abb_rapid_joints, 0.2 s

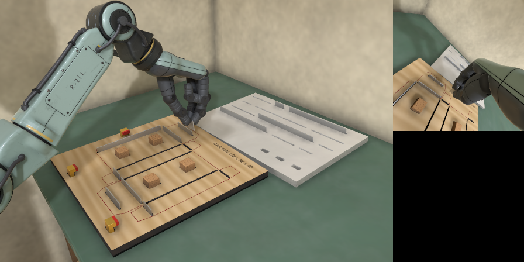R joints -5 8 118 -17 -87 8, 602 -6 84, 4 -16 -99, 98 -18 7, 0, tips 20 48 148, 30 65 149, 9 63 150, -14 52 67. Torso joints 623. Base. Camera 110 -535 447, 61 63 -48, 70 -72 -5
MoveAbsJ [-5.1,7.6,117.7,-17.1,-87.0,7.8], vmax, fine, tool0;
g_MoveTo 0.0;
Set_thumb [19.7,48.0,148.2];
Set_index [29.9,64.7,149.3];
Set_middle [8.6,63.3,149.6];
Set_ring [-14.3,51.6,67.3];
Set_torso [622.9];
Set_base [0.0,0.0,0.0];

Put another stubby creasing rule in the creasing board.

MoveAbsJ [-5.4,4.4,118.0,-17.9,-85.0,8.5], vmax, fine, tool0;
g_MoveTo 0.4;
Set_thumb [21.0,61.7,143.6];
Set_index [29.3,58.3,147.4];
Set_middle [6.9,56.2,146.4];
Set_ring [-14.3,51.6,67.2];
